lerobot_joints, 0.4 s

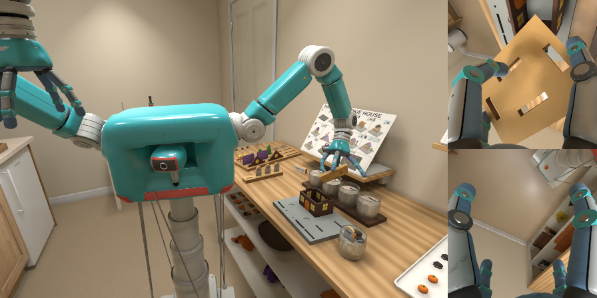R joints 131 62 -82 88 -48 110 151, 371 -195 532, 0 0 -100, 0 100 0, 126, tips 0 -73 123, 72 0 123, 0 72 123, -72 0 123. L joints -4 139 -94 109 35 63 20, 83 595 195, 43 -38 -82, -65 50 -57, 126, tips 0 69 125, 31 0 123, 0 -72 122, -98 0 107. Torso joints 468. Base. Camera 840 102 598, -94 9 -33, 11 99 -5
{"right_j1.pos": 130.9, "right_j2.pos": 61.8, "right_j3.pos": -81.7, "right_j4.pos": 87.8, "right_j5.pos": -47.8, "right_j6.pos": 110.4, "right_j7.pos": 150.8, "right_grip.pos": 100, "right_thumb_x.pos": 0.0, "right_thumb_y.pos": -72.6, "right_thumb_z.pos": 123.2, "right_index_x.pos": 72.4, "right_index_y.pos": 0.0, "right_index_z.pos": 123.3, "right_middle_x.pos": 0.0, "right_middle_y.pos": 72.4, "right_middle_z.pos": 123.3, "right_ring_x.pos": -72.4, "right_ring_y.pos": 0.0, "right_ring_z.pos": 123.3, "left_j1.pos": -4.5, "left_j2.pos": 139.1, "left_j3.pos": -94.0, "left_j4.pos": 109.4, "left_j5.pos": 34.9, "left_j6.pos": 63.4, "left_j7.pos": 20.1, "left_grip.pos": 100, "left_thumb_x.pos": 0.0, "left_thumb_y.pos": 69.5, "left_thumb_z.pos": 124.6, "left_index_x.pos": 31.0, "left_index_y.pos": 0.0, "left_index_z.pos": 123.5, "left_middle_x.pos": 0.0, "left_middle_y.pos": -71.6, "left_middle_z.pos": 121.6, "left_ring_x.pos": -97.6, "left_ring_y.pos": 0.0, "left_ring_z.pos": 106.8, "t1.pos": 467.6, "forward.pos": 0.0, "left.pos": 0.0, "turn_left.pos": 0.0}

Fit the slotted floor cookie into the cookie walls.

{"right_j1.pos": 130.9, "right_j2.pos": 61.8, "right_j3.pos": -81.7, "right_j4.pos": 87.8, "right_j5.pos": -47.8, "right_j6.pos": 110.4, "right_j7.pos": 150.8, "right_grip.pos": 100, "right_thumb_x.pos": 0.0, "right_thumb_y.pos": -72.5, "right_thumb_z.pos": 123.2, "right_index_x.pos": 72.3, "right_index_y.pos": 0.0, "right_index_z.pos": 123.3, "right_middle_x.pos": 0.0, "right_middle_y.pos": 72.3, "right_middle_z.pos": 123.3, "right_ring_x.pos": -72.3, "right_ring_y.pos": 0.0, "right_ring_z.pos": 123.3, "left_j1.pos": -11.4, "left_j2.pos": 138.1, "left_j3.pos": -88.4, "left_j4.pos": 107.9, "left_j5.pos": 31.3, "left_j6.pos": 65.9, "left_j7.pos": 37.8, "left_grip.pos": 89, "left_thumb_x.pos": 0.0, "left_thumb_y.pos": 65.7, "left_thumb_z.pos": 125.9, "left_index_x.pos": 30.8, "left_index_y.pos": 0.0, "left_index_z.pos": 123.3, "left_middle_x.pos": 0.0, "left_middle_y.pos": -67.2, "left_middle_z.pos": 123.1, "left_ring_x.pos": -97.9, "left_ring_y.pos": 0.0, "left_ring_z.pos": 106.3, "t1.pos": 467.6, "forward.pos": -0.2, "left.pos": 0.0, "turn_left.pos": 0.0}
